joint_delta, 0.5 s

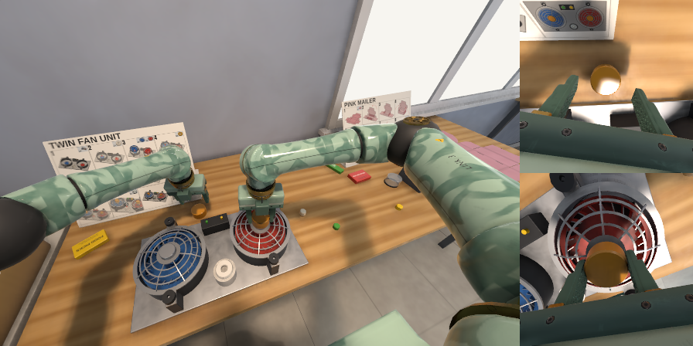R joints 91 36 -99 110 110 -96 120, 433 -133 927, 1 0 -100, -26 -97 0, 51. L joints 88 7 -103 57 104 -76 -120, 608 47 881, 19 -5 -98, -26 -97 -1, 74. Torso joints 342. Base. Camera 143 -28 1384, 70 -25 -67, -34 -94 0

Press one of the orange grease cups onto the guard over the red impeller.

R489498498496485507497490 B500500500
